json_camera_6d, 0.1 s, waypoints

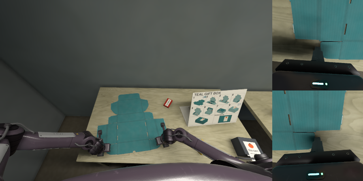R 185 383 782, -3 55 83, 98 -15 13, 0. L -222 420 749, 0 55 84, 100 -4 2, 0. Base. Camera 860, 0 -64 -77
{"right": {"position": [0.185, 0.383, 0.782], "rotation": [-0.198, -0.821, 0.535, 0.980, -0.149, 0.134], "gripper": 0.000}, "left": {"position": [-0.222, 0.420, 0.749], "rotation": [-0.041, -0.838, 0.545, 0.999, -0.035, 0.022], "gripper": 0.000}, "base": [0.000, 0.000, 0.000]}

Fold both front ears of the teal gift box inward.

{"right": {"position": [0.178, 0.380, 0.771], "rotation": [-0.161, -0.948, 0.276, 0.979, -0.118, 0.165], "gripper": 0.000}, "left": {"position": [-0.214, 0.417, 0.740], "rotation": [-0.060, -0.957, 0.284, 0.998, -0.065, -0.006], "gripper": 0.000}, "base": [0.000, 0.001, 0.000]}
